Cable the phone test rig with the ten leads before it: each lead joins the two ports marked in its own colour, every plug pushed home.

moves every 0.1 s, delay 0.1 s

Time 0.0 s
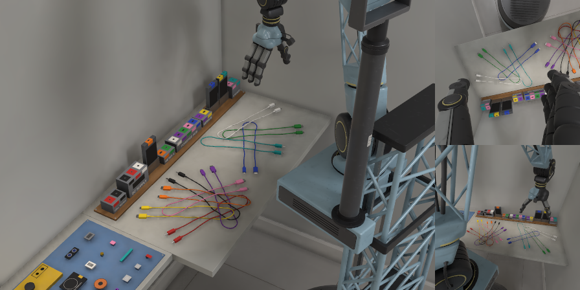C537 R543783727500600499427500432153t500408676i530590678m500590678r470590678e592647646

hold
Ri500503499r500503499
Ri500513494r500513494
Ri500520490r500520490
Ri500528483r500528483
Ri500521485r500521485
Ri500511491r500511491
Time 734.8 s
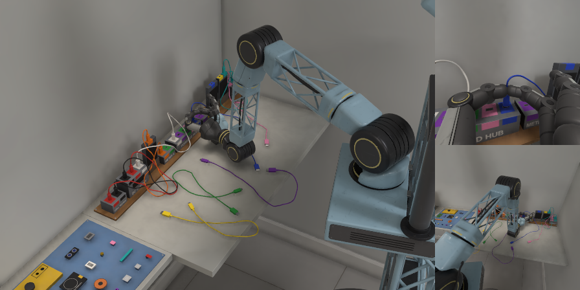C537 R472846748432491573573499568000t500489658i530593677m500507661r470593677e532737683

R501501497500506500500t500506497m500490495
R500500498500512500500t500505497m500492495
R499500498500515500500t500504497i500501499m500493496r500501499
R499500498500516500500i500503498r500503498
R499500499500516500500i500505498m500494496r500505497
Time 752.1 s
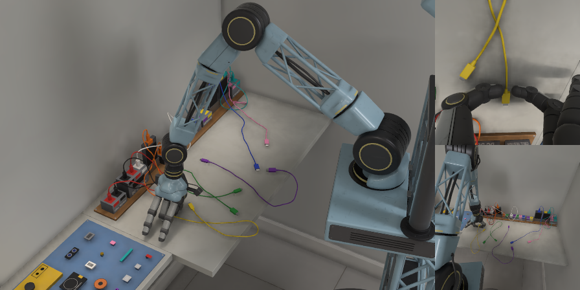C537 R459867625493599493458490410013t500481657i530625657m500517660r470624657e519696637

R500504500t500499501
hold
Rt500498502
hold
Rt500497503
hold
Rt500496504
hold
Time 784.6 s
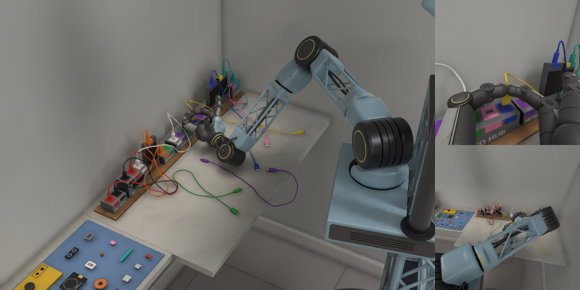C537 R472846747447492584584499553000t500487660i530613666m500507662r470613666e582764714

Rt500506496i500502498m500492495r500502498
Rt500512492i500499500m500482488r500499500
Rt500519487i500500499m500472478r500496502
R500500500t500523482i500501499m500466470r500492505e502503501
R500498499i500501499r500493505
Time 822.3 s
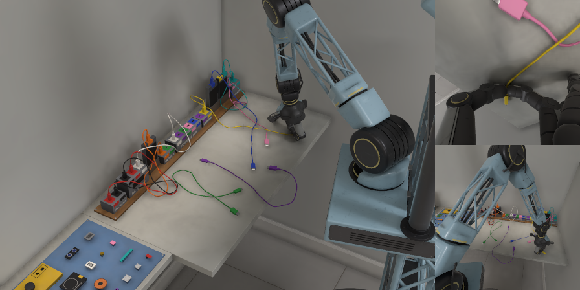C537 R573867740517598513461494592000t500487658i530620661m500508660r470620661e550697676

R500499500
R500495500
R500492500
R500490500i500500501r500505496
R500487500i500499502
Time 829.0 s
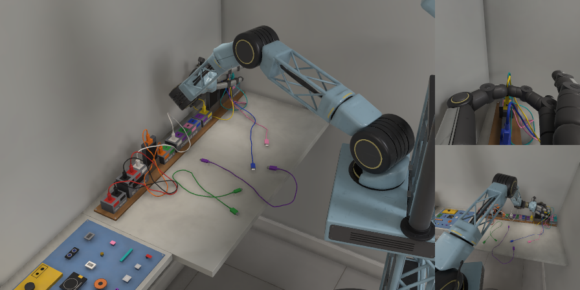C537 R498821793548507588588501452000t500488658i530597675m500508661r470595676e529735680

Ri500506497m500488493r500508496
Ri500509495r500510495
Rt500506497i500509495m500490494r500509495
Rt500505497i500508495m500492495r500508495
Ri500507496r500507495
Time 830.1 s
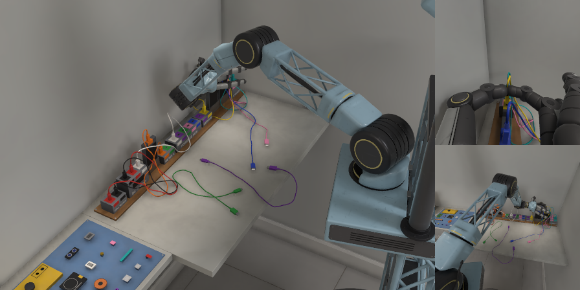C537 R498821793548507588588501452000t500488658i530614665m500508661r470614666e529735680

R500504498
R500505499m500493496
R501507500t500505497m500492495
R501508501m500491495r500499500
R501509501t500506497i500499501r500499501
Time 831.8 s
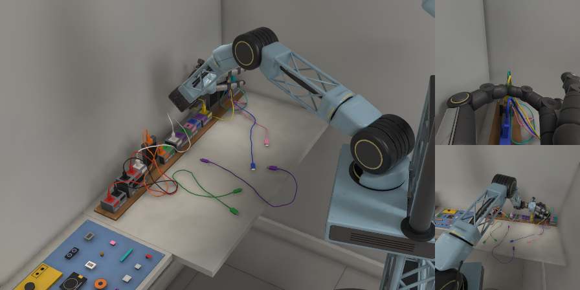C537 R497822792548507588588501452000t500488658i530611667m500508660r470611667e528736679

R502514502
Rt500512493i500497502m500481488r500497502
R503514502m500480487
hold
Rt500513492i500498501m500479486r500498501
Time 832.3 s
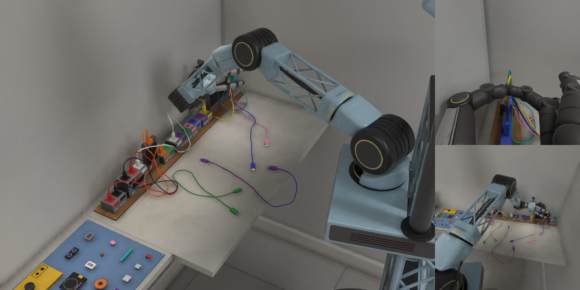C537 R497823791548506588588502452000t500488658i530608670m500508660r470608670e528736679

Rt500514492i500498501m500478485
hold
Rt500515491i500498501m500477484r500498501
hold
Ri500498501m500475483r500498501
hold
R504514503t500516490i500498501m500474482r500498501
R504516503
R504517503t500517489i500497502m500473480r500497501
R504518503
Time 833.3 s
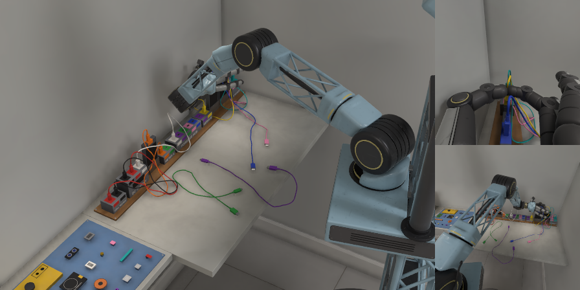C537 R496823791548506588588502452000t500488657i530603672m500508660r470602672e528737679

hold
Rt500518489i500498501m500471479r500499501
hold
Rt500519488i500498501m500470478r500498502
hold
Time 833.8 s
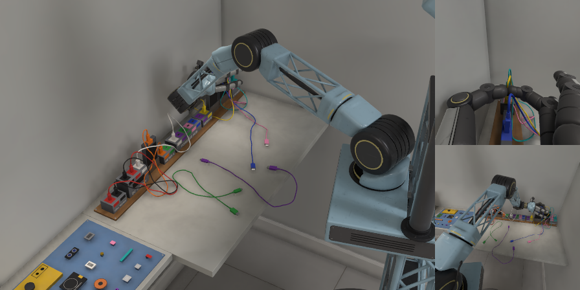C537 R496823791548506588588502452000t500488657i530600674m500508660r470600674e528737679

Rt500519487i500498501m500469476r500497501
hold
Rt500520486i500497501m500468475r500498501
hold
Rt500521486i500497501m500467474r500498501
R506517506
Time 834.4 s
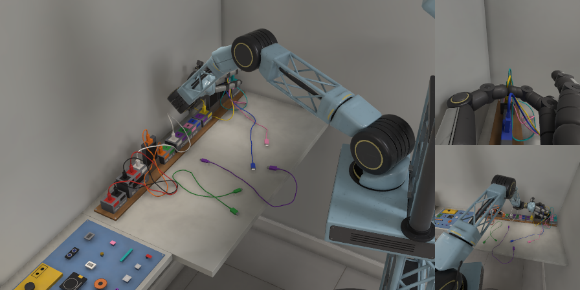C537 R496823791548506588588502452000t500488657i530596675m500508660r470597675e528737679

R507518506
hold
hold
hold
hold
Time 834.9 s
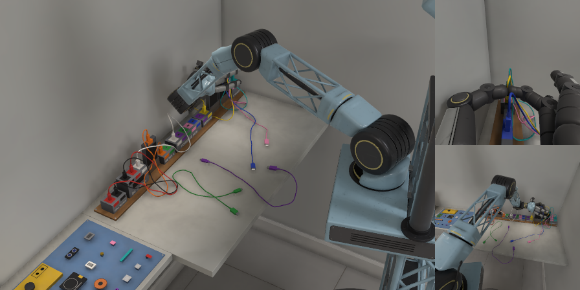C537 R496823791547506588588502452000t500488657i530595676m500508660r470595676e528737679

hold
hold
hold
R509515507
R510512507
R509508507
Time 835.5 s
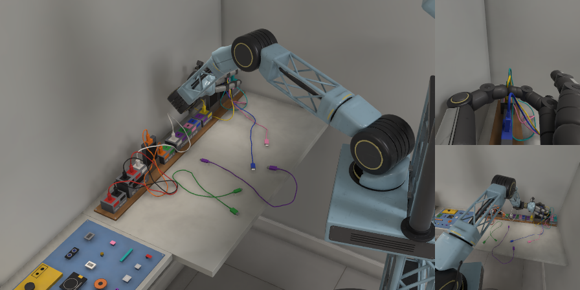C537 R496823791547507588588502452000t500488657i530595676m500508660r470595676e528737679

R507505506
R505503505
R503503503
hold
R500504500i500499501r500499500
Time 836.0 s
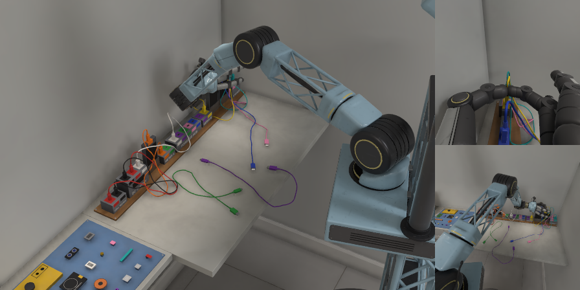C537 R498822792548507587588501452000t500489657i530595676m500508660r470595676e529735680

hold
hold
hold
R501504500
R502504501
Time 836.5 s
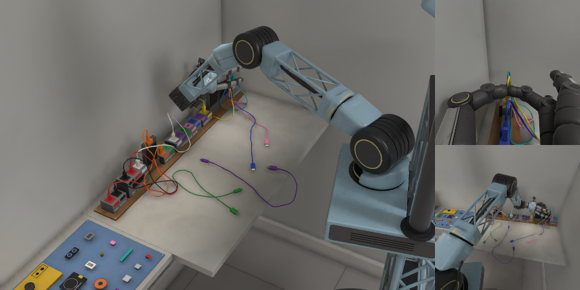C537 R498822792548507588588501452000t500489657i530594676m500508660r470594676e529735680

hold
hold
hold
R501501500
R501497500
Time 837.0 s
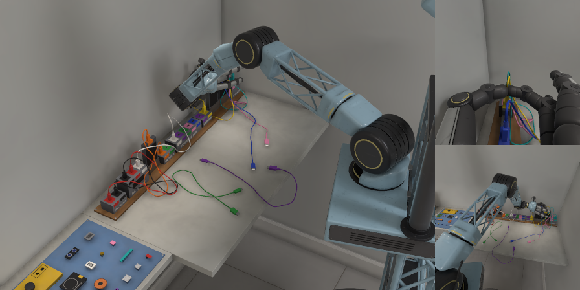C537 R498822792548507588588501452000t500489657i530594676m500508660r470594676e529735680

R501494500
R500492500t500519487m500469476r500500501
R500491500t500516489i500496501m500473480r500496502
R500491500t500513492i500493503m500478485r500492503
R500491500t500510494i500495502m500483489r500494502
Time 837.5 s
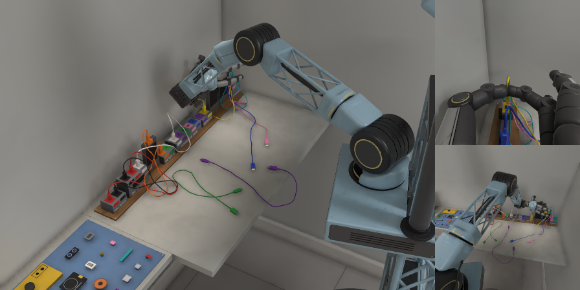C537 R498818793548507588588500452000t500489658i530591678m500507660r470591678e530731679

R500492499t500509494i500500501m500484490r500501500
R500495499t500507496i500506498m500488493r500507498
Rt500506497i500510496m500491495r500510496
Rt500505497i500512494m500493495r500512494
Rt500504497i500513493m500494496r500513493
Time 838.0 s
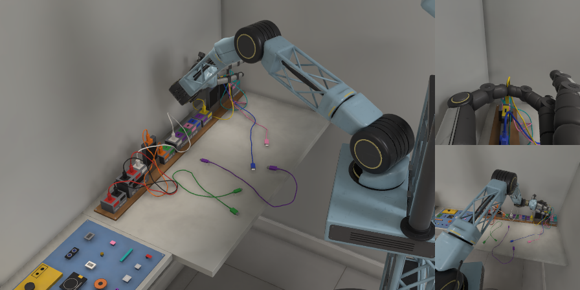C537 R498816792548507587588501452000t500488659i530598675m500508661r470598675e530730679

Ri500512493r500512493
Ri500509494m500493496r500509495
Rt500505497m500492495
Rt500506497i500502499m500491495r500501499
Ri500499500m500490494
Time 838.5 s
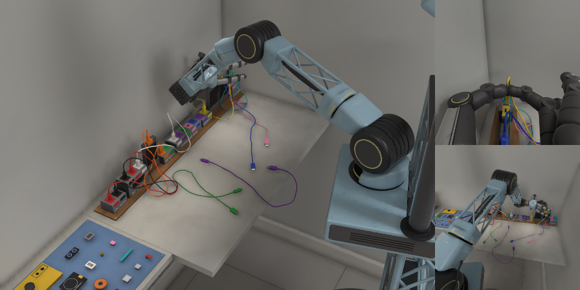C537 R498816792548507587588501452000t500488658i530611667m500508661r470611668e530730679

Rt500507496i500498502r500498501
R500501500i500497502m500489493r500498502
R499503499501501501500i500497502m500488493r500497502
R498506497501502502500t500508495m500487492r500496502
R497508496501502502500i500496502
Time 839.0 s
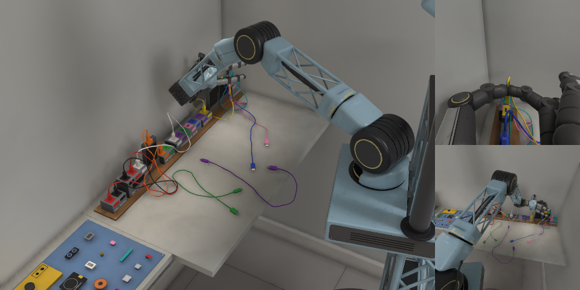C537 R498817792549507587587502451000t500488658i530607670m500508661r470607670e530731679

R497508497502502502500t500509495i500496502m500486492r500496502
R498506499i500496502m500485491r500496502
R500505501t500509494i500496502r500496503
R502504502t500510494i500496502m500484490r500496502
R502504502i500496502m500483489r500496502
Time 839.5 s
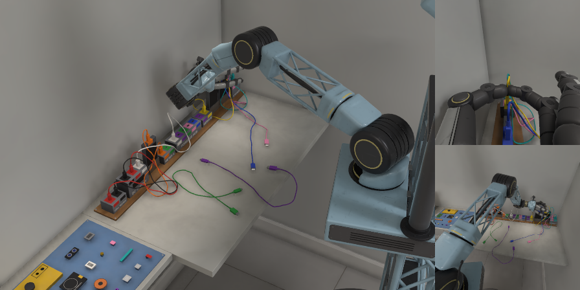C537 R497820791550507586586505449000t500488658i530601673m500508661r470601673e528735679

R501503502t500510493i500496502r500496502
R501502502i500496502r500497502
R501501501t500511493i500496502r500497502
R500502500t500510494r500497501
Rt500508495i500501500m500487492r500500499
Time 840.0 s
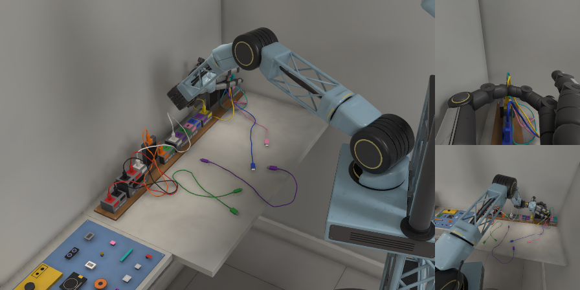C537 R497821792550507586586505449000t500489658i530596675m500508661r470596676e528736680

Rt500505497i500505498m500491495r500505497
Rt500504498i500510495m500493497r500510495
Ri500512493m500493496r500513493
Ri500512493r500512493
Ri500509494r500510494
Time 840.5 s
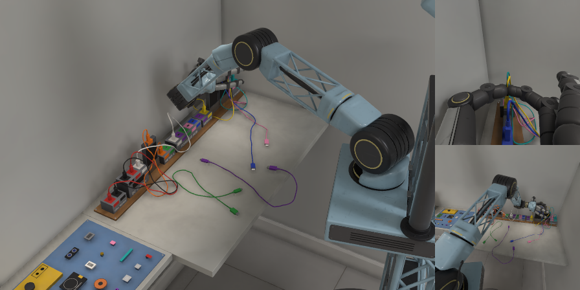C537 R497822792550507586586505449000t500488659i530609669m500508661r470609669e528737680

Ri500507495r500507495
Rr500505497
Ri500503497r500503498
R500502500i500502498r500502499
R501504500i500502499r500502498
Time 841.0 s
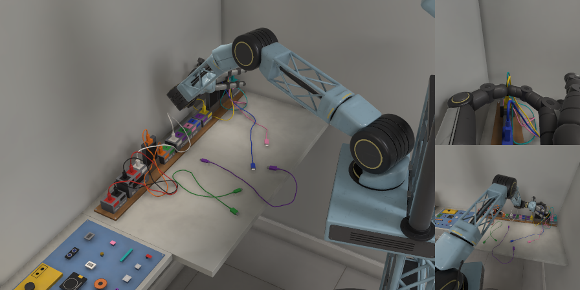C537 R497822792550507586586505449000t500488659i530616663m500508661r470617664e528737680

R501506500
R501507501r500502498
R500507501t500505497i500499501m500492495
R501508501m500491495r500505496
hold
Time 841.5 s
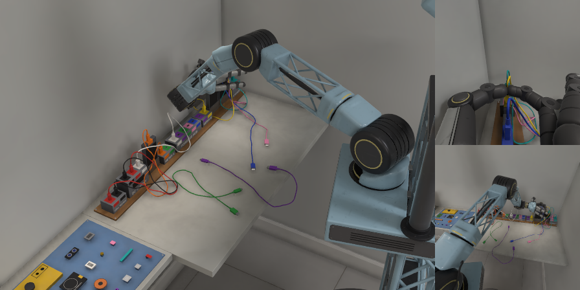C537 R497823792550506586586505449000t500488659i530617663m500508661r470616664e528738680

R501506500t500506496m500490494r500503497
hold
R500506500499500500500t500507496i500499501m500488493r500501499
hold
Rt500508495i500499500m500487492
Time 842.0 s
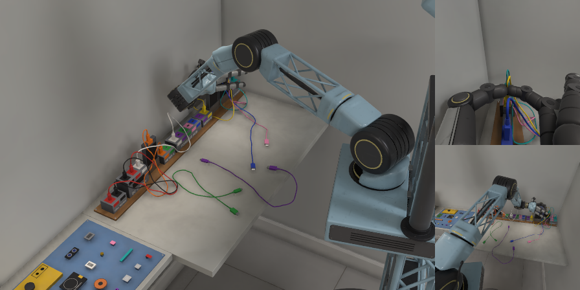C537 R498823792550507586586505449000t500488659i530617664m500508661r470614666e528738680

Ri500501499m500486491
Rt500509494i500501499m500485491r500503498
Ri500496502m500485490
hold
Rt500510493i500495503m500483489
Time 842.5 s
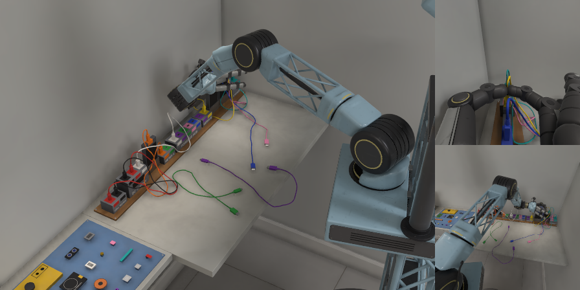C537 R498823792550507586586505449000t500488659i530612666m500508661r470617664e528738680

R499508499
R499511499t500511493i500498502m500482488r500499501
hold
Rt500512492i500497502m500480487
R499507499
R499504499t500513492m500479486r500499501
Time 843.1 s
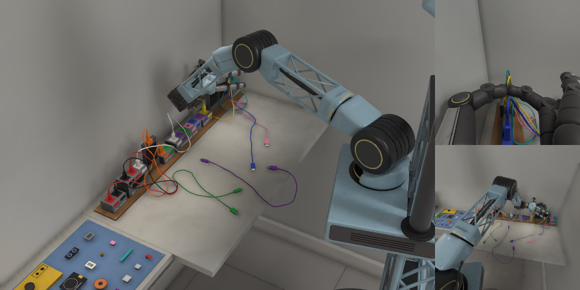C537 R498823792551507586586505449000t500488659i530609669m500508661r470616664e528738680

R499502499t500513491i500498501m500478485
R500501499
R500500499t500514490i500498501m500477483r500499501
hold
Rt500515490i500498501m500476483r500498501
